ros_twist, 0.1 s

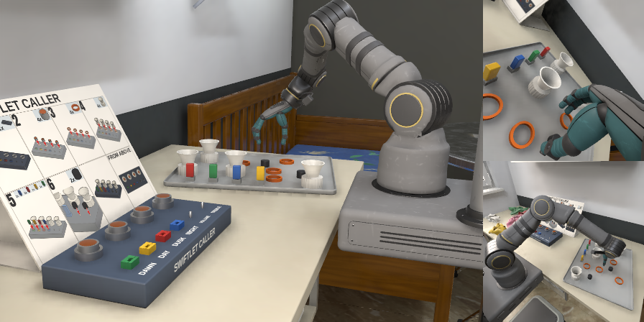R 437 -342 92, 0 1 -100, 98 21 0, 56, tips 12 5 104, 20 73 105, 5 73 105. Base. Camera 73 1064 395, 30 -92 -24, -95 -31 1

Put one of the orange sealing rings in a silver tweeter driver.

twist: {linear: {x: -0.048, y: -0.225, z: -0.085}, angular: {x: 0.00, y: 0.00, z: -0.08}}
gripper: {position: 0.056}
thumb: {thumb_x: 0.000, thumb_y: 0.000, thumb_z: 0.000}
index: {index_x: 0.000, index_y: 0.000, index_z: 0.000}
middle: {middle_x: 0.000, middle_y: 0.000, middle_z: 0.000}
cmd_vel: {linear: {x: 0.000, y: 0.000}, angular: {z: 0.00}}
